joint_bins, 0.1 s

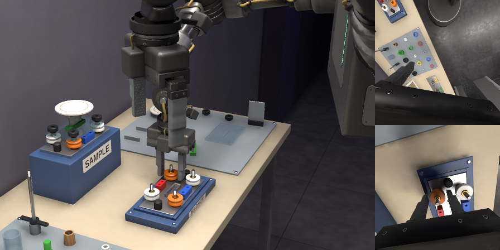R joints 81 17 -112 93 -65 -10 92, 487 -136 43, 0 0 -100, -96 27 0, 45. L joints 147 47 -133 123 -73 31 -166, 420 360 400, 0 0 -100, -61 79 0, 110. Torso joints 897. Camera 267 1093 728, 13 -90 -41, -99 -15 1

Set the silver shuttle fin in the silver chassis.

129 129 129 130 127 129 129 104 128 128 128 128 128 128 128 255 128
